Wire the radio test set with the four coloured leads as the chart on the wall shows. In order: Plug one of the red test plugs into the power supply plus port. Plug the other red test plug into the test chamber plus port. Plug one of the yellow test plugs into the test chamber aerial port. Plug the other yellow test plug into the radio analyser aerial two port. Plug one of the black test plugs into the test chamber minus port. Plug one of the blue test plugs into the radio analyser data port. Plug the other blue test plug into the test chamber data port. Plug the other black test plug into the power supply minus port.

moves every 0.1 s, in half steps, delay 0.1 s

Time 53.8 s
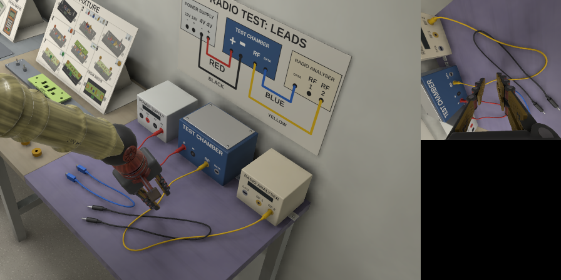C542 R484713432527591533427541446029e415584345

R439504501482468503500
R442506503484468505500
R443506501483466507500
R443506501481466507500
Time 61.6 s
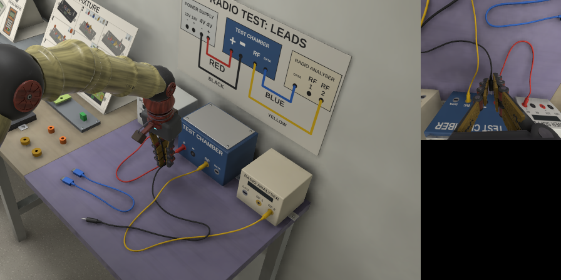C542 R490715466508599512420499560010e434597379

R520512515486518510500
R520516515492510506500
R515516513497504503500
R510510509
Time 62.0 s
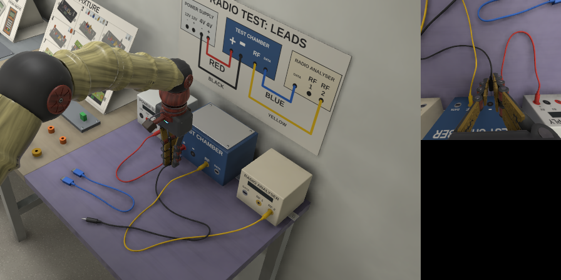C542 R494719470500600500429500571010e442607389

R505502504
R503500499
hold
hold
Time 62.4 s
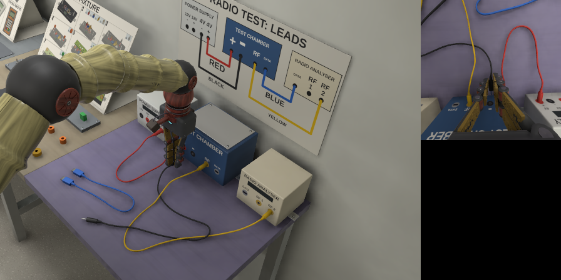C542 R495720471500600500429500571010e442607390

R506496502
R511496506
R518498510500498500500
R522498511
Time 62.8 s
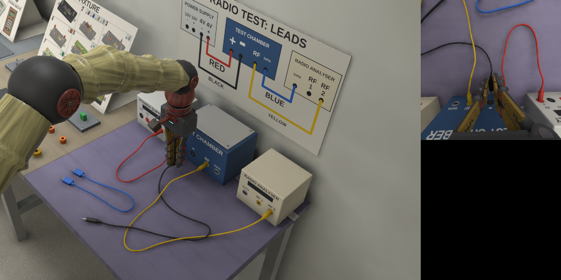C542 R496720472500600500429500571010e443608391

R520498511
R515494511
R512496510
R510496507
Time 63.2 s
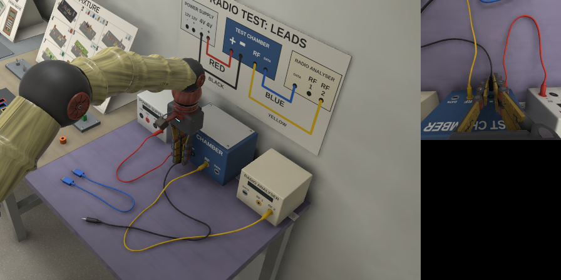C542 R500720475500600500429500570010e446611393

R512496508
R515498513
R515498513
R511498512
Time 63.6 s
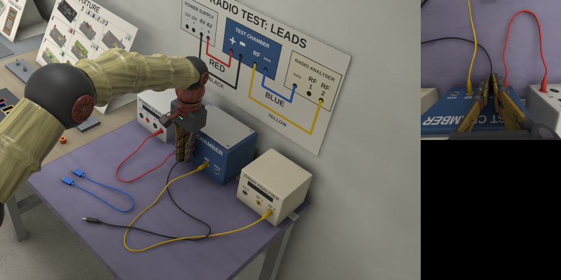C542 R502720477500600499429500570010e447614395

R510498509
hold
R500498500
R497498497
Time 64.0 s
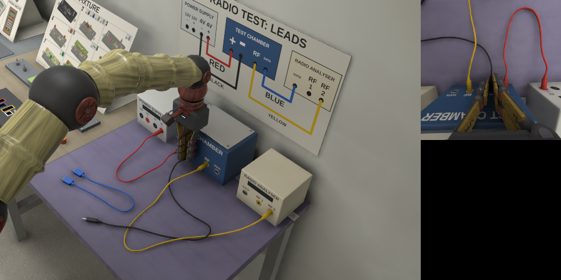C542 R503720478499600499429500570010e448615396

hold
hold
R499498497500500500510
R499498497500500500509
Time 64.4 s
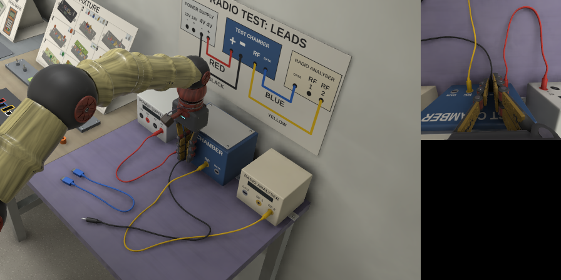C542 R503720478500600500429500570010e448614396

hold
hold
hold
hold
R501494498
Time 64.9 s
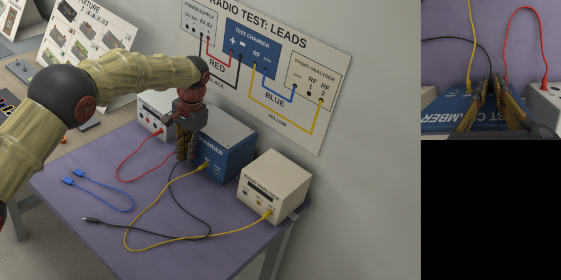C542 R503720478500600500429500570019e447614396

hold
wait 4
R499496496
hold
hold
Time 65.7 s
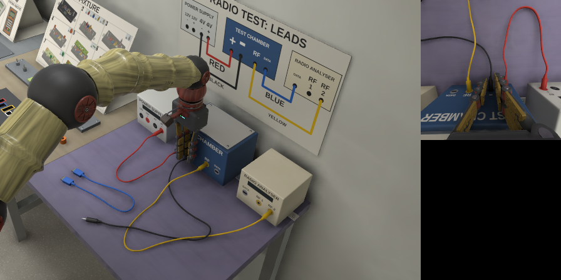C542 R503720478500600500429500570019e447614396

R501496496
hold
R499494496
R497486495
R496476494
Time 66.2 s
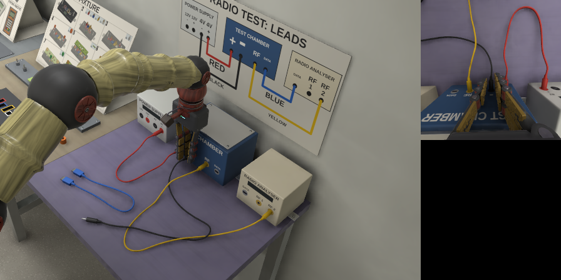C542 R503720478500600500429500570019e448614395

R490468493505496497500
R483464493509490492500
R477470493516484488500
R471480493519480485500
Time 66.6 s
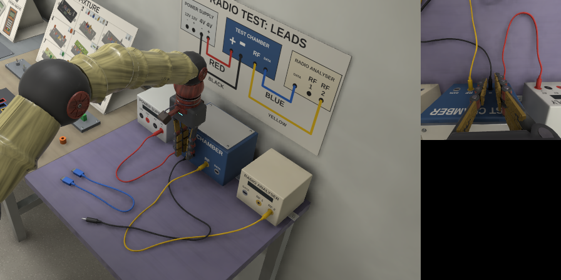C542 R502715477503600503426500568019e444609392

R466490489523476482500
R463492492521474481500
R459492491519474481500
R459492491516472482512
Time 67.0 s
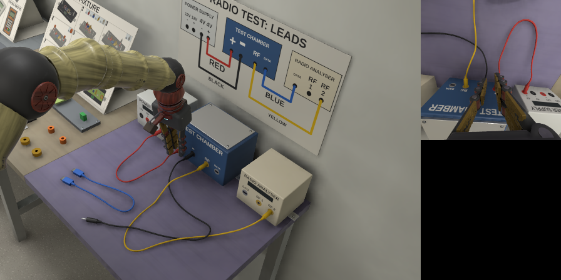C542 R495713476513597519416500555019e435599382

R457492490516470482500
R455492490514468481500
R451492489512468481500
R449492488508468482500
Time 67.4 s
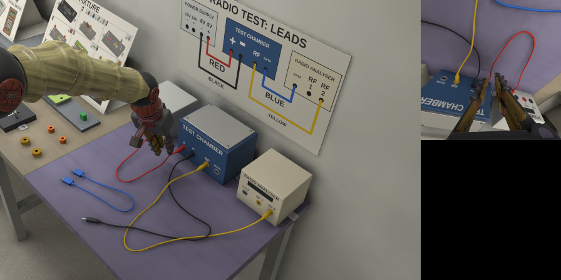C542 R486712475520592534407507536021e427593373

R449494490506466481500
R449496490504466482500
R445496489501466484500
R444498486496466486500
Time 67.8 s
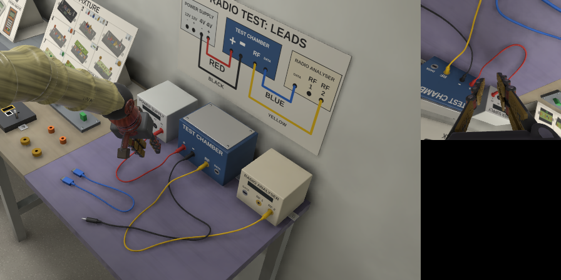C542 R475711473523587543403519514031e421590366

R444498486494464487500
R445500489491464489500
R445502489488464490500
R443504488486466491500
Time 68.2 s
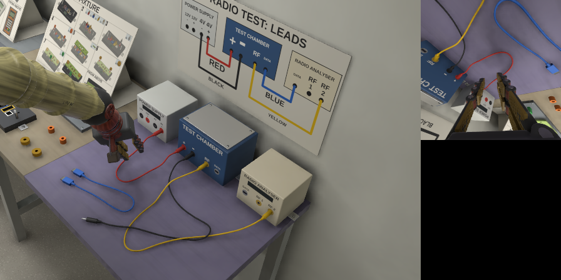C542 R464712471520587545405529488031e416588362

R445502487483466493500
R447502487483466495500
R449504488480466496500
R449506488480468498500
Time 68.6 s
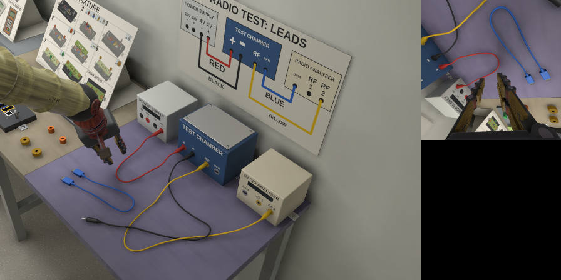C542 R452713468515590540413531462031e413587362

R454506487477470499500
R456506488477470501500
R457506488476470503500
R456506488476470503500
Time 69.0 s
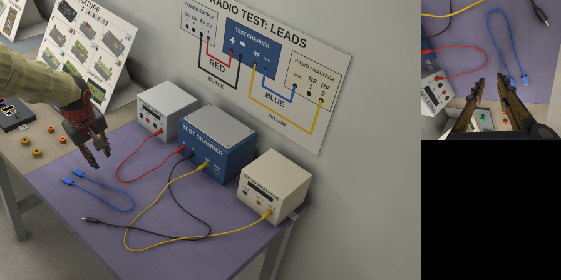C542 R443715466509596528425525439031e412587365

R457506488473472504500
R461506490473474504500
R467508492475478505500
R473512491480482504500
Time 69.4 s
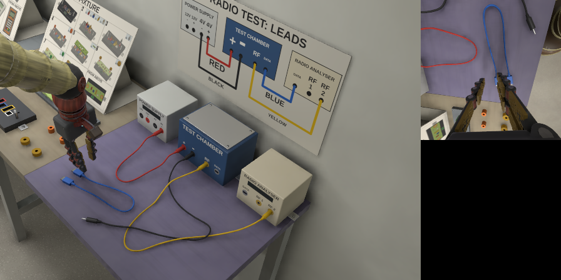C542 R434716465503599511439510422031e411589372

R482512492486488504500
R491510495
R497506495497498501500
hold
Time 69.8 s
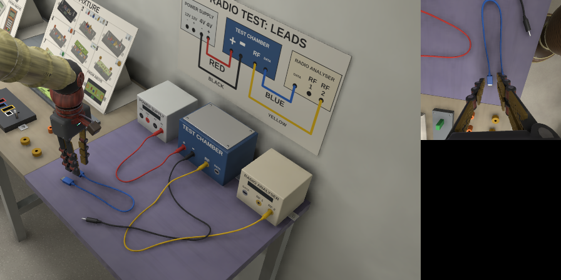C542 R430720464500600500446500416031e411592377

hold
hold
R503504499502500501493
R504512501
R504522501
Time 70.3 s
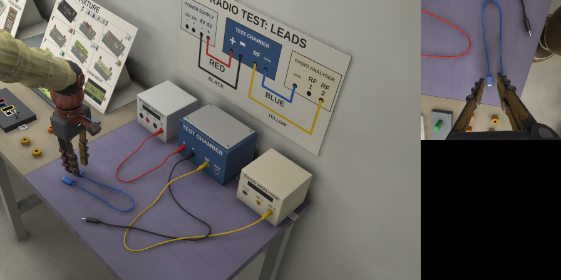C542 R430720464500600500447500416031e412592378

R504526501
R503526499
R501518498
R499510497
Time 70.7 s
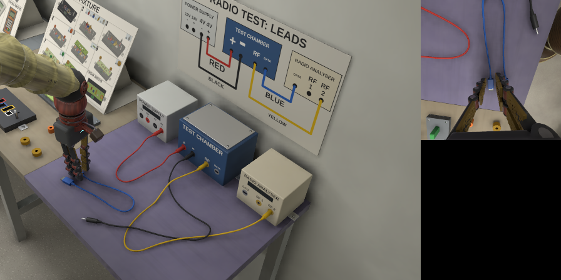C542 R431727464500600500447500415024e413595381

R499506496
hold
hold
R501498498500500500476
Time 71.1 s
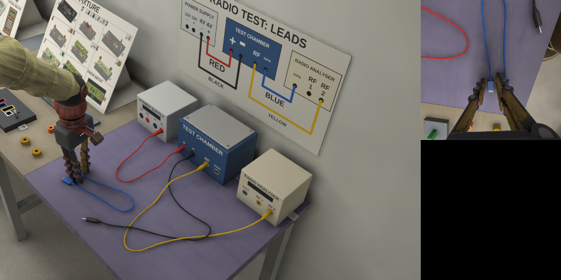C542 R431728464500600500447500416024e413595382

hold
hold
hold
hold
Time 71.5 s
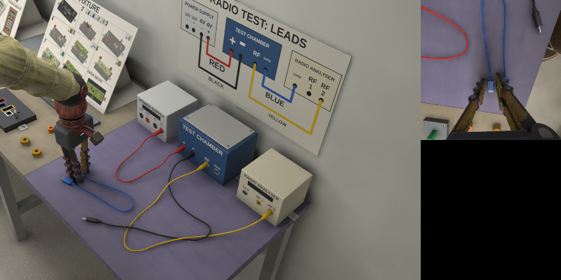C542 R430728464500600500446500416021e413595382

hold
hold
hold
hold
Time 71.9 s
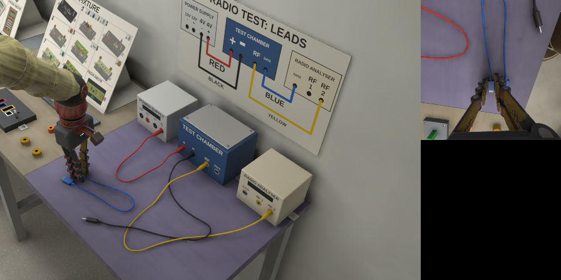C542 R431728464500600500447500415016e413595382

hold
hold
hold
R501488496
R501478496500502500500
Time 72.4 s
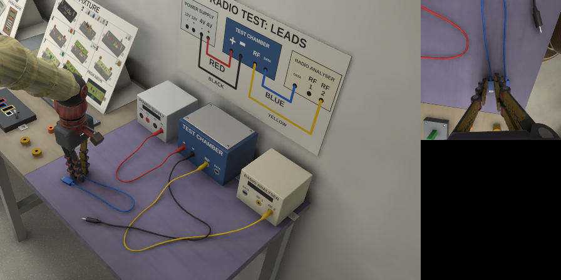C542 R431728464500600500447500415015e413595382

R506464496504504499500
R514458494509508499500
R526462490516514497500
R538472487521520494500
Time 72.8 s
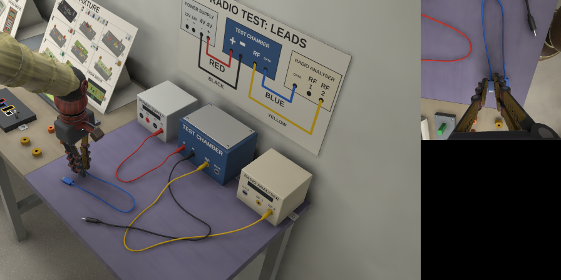C542 R433722464501600504443504418015e412592377

R547480486523524493500
R552480483525526495500
R556480482525528495500
R561480480525530495500
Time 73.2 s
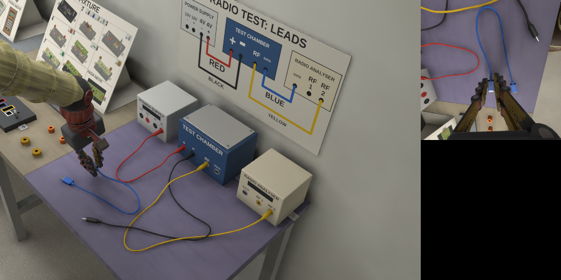C542 R443718461506598521430519431015e413588367

R561480480522532497500
R561482480521532498500
R564482478520532498500
R566482477518532497500
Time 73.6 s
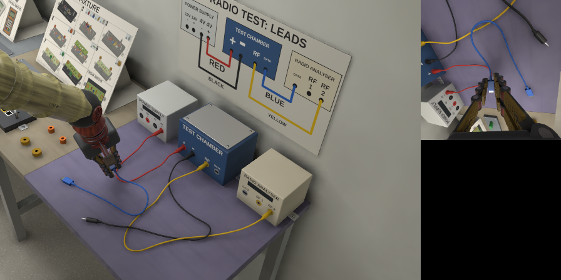C542 R455715457514593534417529452015e413586358

R569482476517534499500
R571486474516536501500
R573488475513536504500
R573488475511534506500
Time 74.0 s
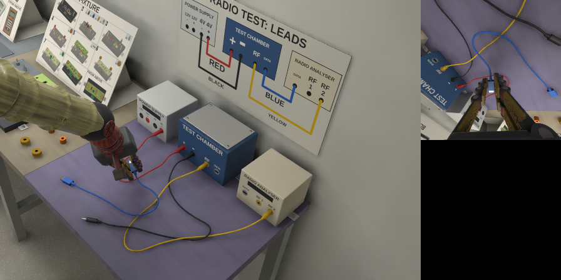C542 R470712453522589541408533478015e415585353

R573488475509534505500
R573490475508534507500
R571494474506536508500
R571496474503536511500
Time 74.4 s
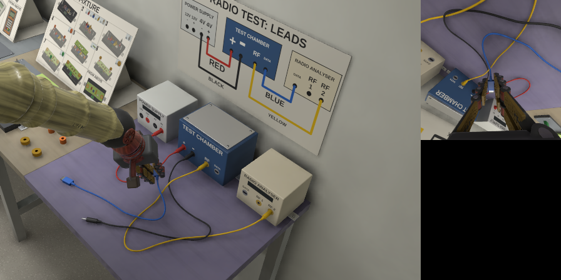C542 R485711448527587540404529503015e418586352

R572498473500536513500
R572500473498534514500
R569502474495534515500
R564502476493532517500
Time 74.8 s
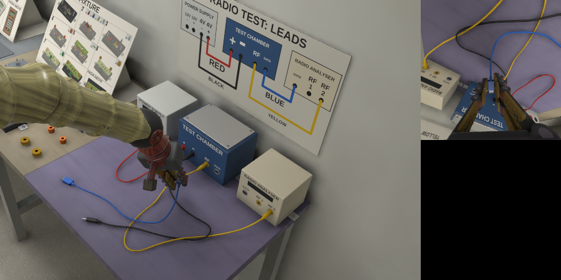C542 R499711443528590533406519527015e424587355

R562504478493532517500
R560504477492532518500
R558504477489530520500
R555504478488528519500
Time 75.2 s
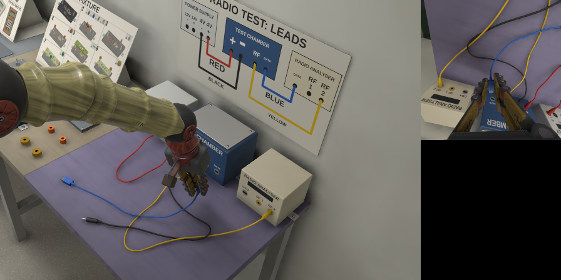C542 R512713439521595521412509547015e433590360

R553506479485528520500
R550506480485528520500
R545506483485524520500
R540508486486520519500
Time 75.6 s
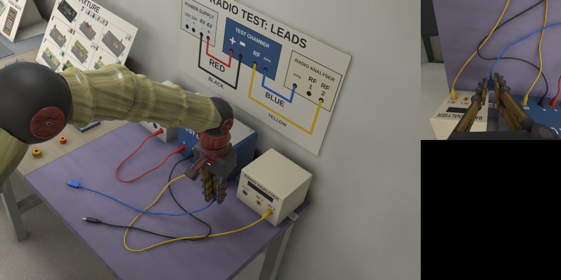C542 R523715435509599508423502563015e445596367

R537512497489516513500
R532518506493510510500
R522516509
R513512506
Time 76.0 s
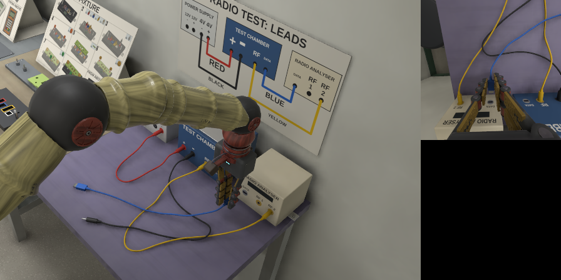C542 R531718435500600500429500570015e456604373

R505502504501500498500
R500498500
hold
hold
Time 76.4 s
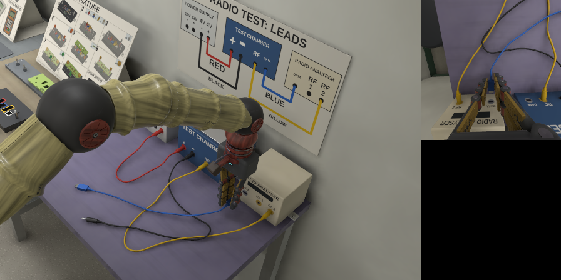C542 R532719436500600500429500571015e458606374

R501496498
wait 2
R502496501
R507498504
R514498509
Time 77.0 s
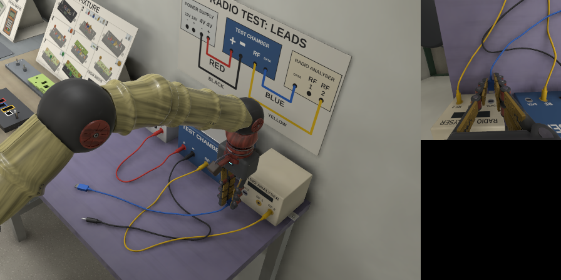C542 R533719437500600500429500571015e459607375

R517500512501498498500
R517498512
R515496511
R512496510
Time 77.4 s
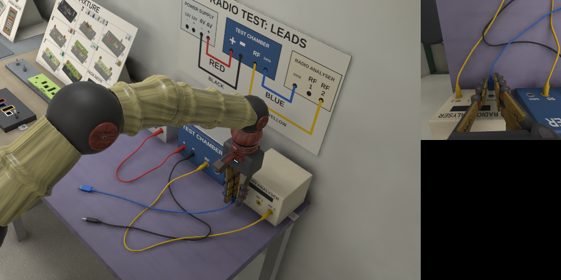C542 R536720439501600500428501570015e460609376

R510496507
R508496507
R510496509
R512496510
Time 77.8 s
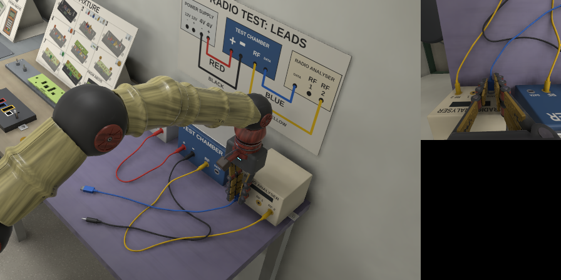C542 R538720441500600500428501570015e462611378

R513496511
R512496510
hold
R502496501
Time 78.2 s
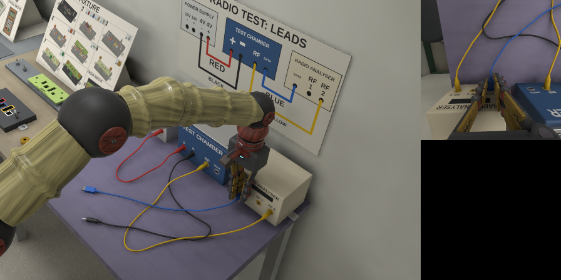C542 R539720442500600499428501570015e464613379

R499496497
R497496495
hold
hold
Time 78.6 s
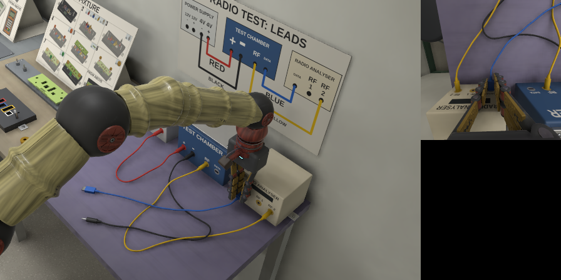C542 R539720442501600500428501570015e463612379

hold
R499496497500500500510
R499496497500500500508
hold
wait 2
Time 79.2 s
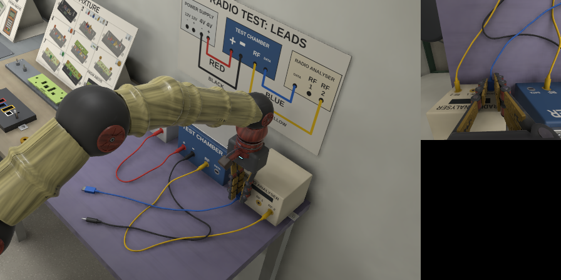C542 R539720442501600500428501570017e463612379

hold
hold
hold
R499488497
R495478496
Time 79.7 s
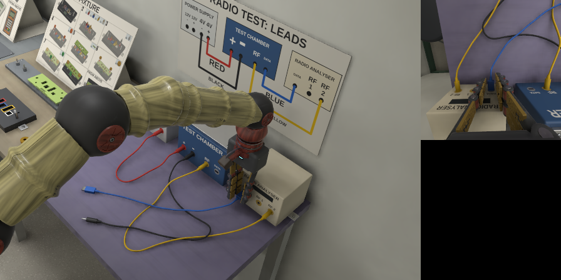C542 R539720442501600500428501570023e463612379

R489468494503496497500
R483466495504490493500
R474472496508484488500
R468482500512478483500
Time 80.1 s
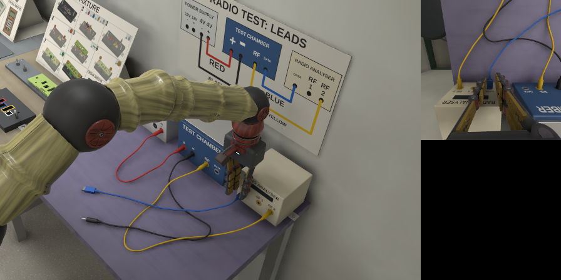C542 R536714442504600502425502567023e459608376

R461490502515474480500
R459492504513472479500
R458492501511470480500
R457492503511470480500
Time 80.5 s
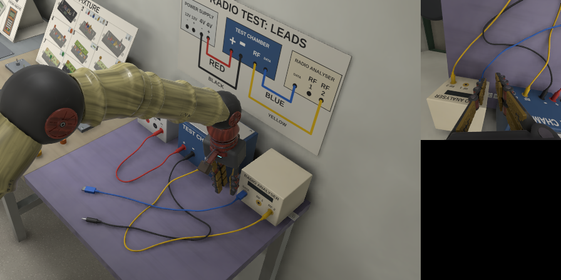C542 R528713443517598514415508552023e448599370

R455492502510470482500
R453494502508468482510
R451492501505468483500
R449494503504466482500
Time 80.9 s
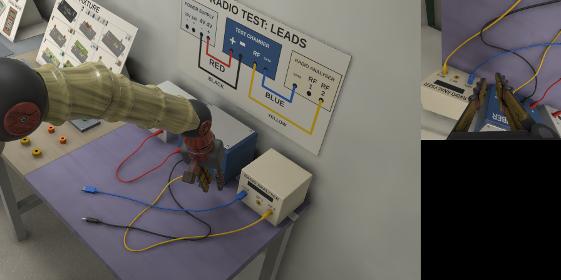C542 R519712444526593524407517532023e438593364

R449494503502466482500
R449494503501466484500
R446494504499466483500
R446494504499466485500
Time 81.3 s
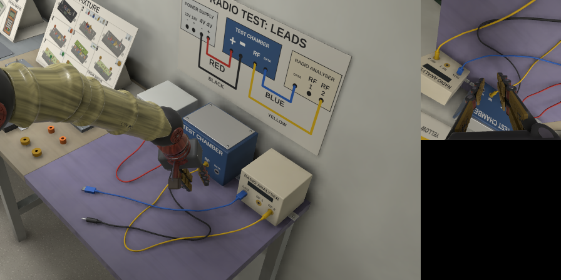C542 R508711445531589533405529509033e430589359

R444496503496466486500
R447496502496466486500
R444498503494464487500
R442498503493464489500
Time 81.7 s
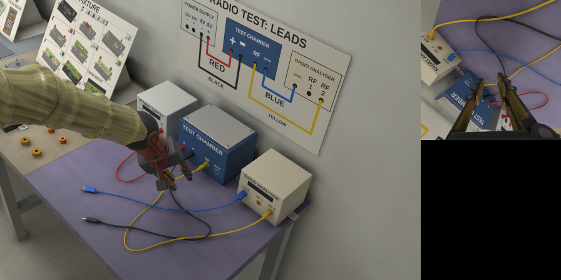C542 R497711446532587538409540485033e424587355

R442500503493464489500
R443502501490466491500
R444500503488466492500
R444500503487466494500
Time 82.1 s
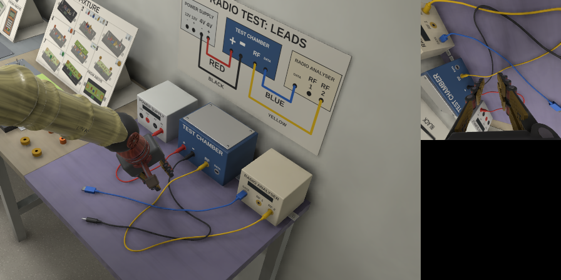C542 R485712447529587540420544460033e419586352

R444500503487464494500
R444500503487464496500
R445502501484466497500
R447504502484466497500
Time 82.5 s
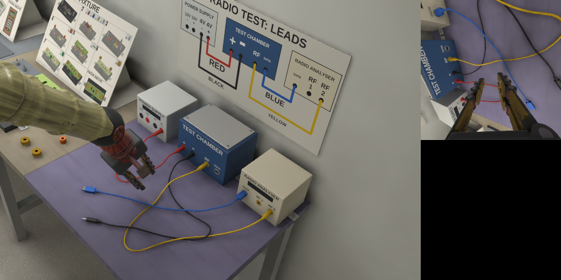C542 R474712448523590537435543437033e416585351

R447504502484466497500
R447504502484466499500
R448504500483466501500
R449504501482468503500
